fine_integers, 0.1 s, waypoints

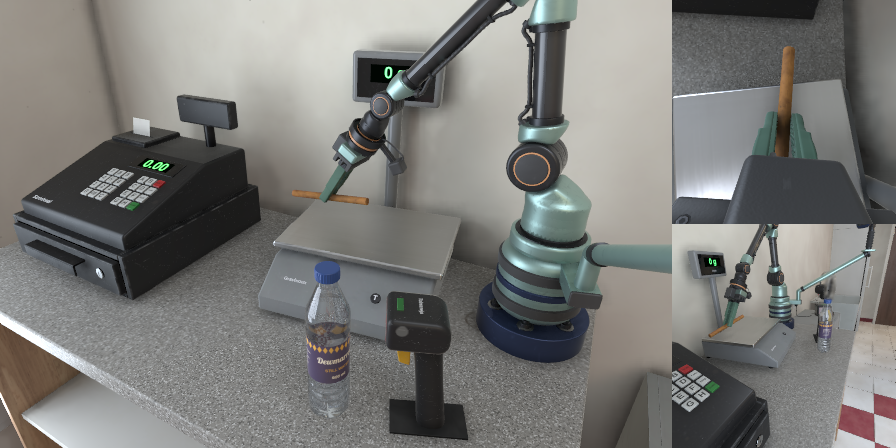R 393 -144 155, 50 -18 -85, -34 -94 0, 13. Camera 182 692 530, 20 -87 -46, -97 -23 0
39333,-14411,15474,28857,-5127,8272,1325

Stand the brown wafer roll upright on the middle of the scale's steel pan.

35958,-13138,18474,30809,-5455,1187,1300
